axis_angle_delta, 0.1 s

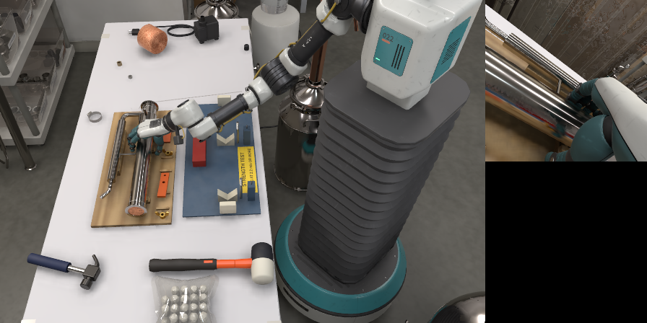R 510 -546 780, 22 -21 -95, 70 -65 31, 65, tips 15 7 125, 21 87 125, 4 87 125, -12 88 122, -27 91 109. Base. Camera 959 404 1870, -45 -48 -76, -73 69 0

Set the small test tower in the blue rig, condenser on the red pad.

position: -0.1 0.0 -0.2; rotation: 0.46 0.09 -0.88 0.2; gripper: 6.6; thumb: 0.0 -0.1 -0.1; index: 0.0 0.0 -0.1; middle: 0.0 0.0 0.0; ring: 0.0 0.0 0.0; little: 0.0 -0.1 0.1
base: 0.0 0.0 0.0
